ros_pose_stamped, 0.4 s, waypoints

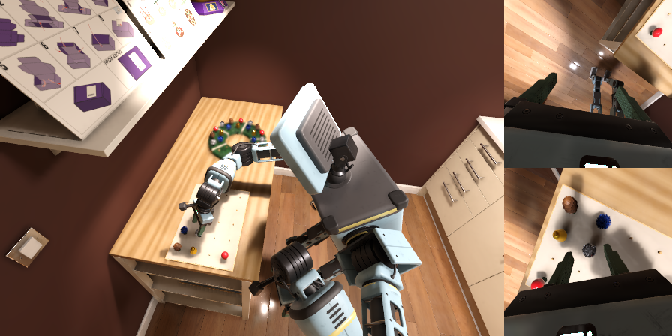R 617 -77 912, 33 10 -94, 32 -95 1, 56. L 364 278 1104, 1 0 -100, 0 -100 0, 110. Base. Camera 499 458 1837, -14 -66 -73, -98 18 3
right_pose: {position: {x: 0.6167, y: -0.0766, z: 0.9118}, orientation: {x: -0.972, y: -0.158, z: -0.174, w: 0.021}}
right_gripper: {position: 0.0564}
left_pose: {position: {x: 0.3637, y: 0.2782, z: 1.1042}, orientation: {x: 1.000, y: 0.000, z: 0.004, w: 0.000}}
left_gripper: {position: 0.1100}
base: {forward: 0.0000, left: 0.0000, turn_left: 0.000}

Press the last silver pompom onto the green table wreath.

right_pose: {position: {x: 0.6167, y: -0.0771, z: 0.8631}, orientation: {x: -0.972, y: -0.158, z: -0.174, w: 0.022}}
left_pose: {position: {x: 0.3636, y: 0.2783, z: 1.1040}, orientation: {x: 1.000, y: 0.000, z: 0.004, w: 0.000}}
base: {forward: 0.0000, left: 0.0001, turn_left: 0.000}
